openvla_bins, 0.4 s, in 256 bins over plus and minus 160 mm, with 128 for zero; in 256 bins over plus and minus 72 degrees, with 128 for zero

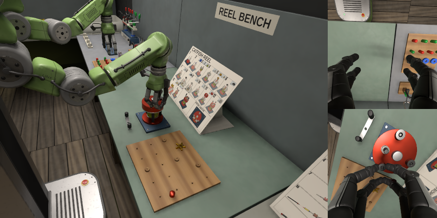R -30 -17 824, -6 81 58, 59 -44 68, 11, tips 18 -13 145, 18 13 145, -18 5 145, -18 -4 145. L -320 -355 1145, -5 82 57, -43 -54 72, 108, tips 18 62 147, 18 -62 146, -18 -62 147, -18 62 147. Base. Camera 588, 6 -82 -57

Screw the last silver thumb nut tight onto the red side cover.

125 129 125 126 152 145 0 128 128 128 128 128 128 128 128 128 128 129 129 128 128 128 128 128 128 219 128 128 128 128 128 128 128 128 128 128 128 128 128 128 128
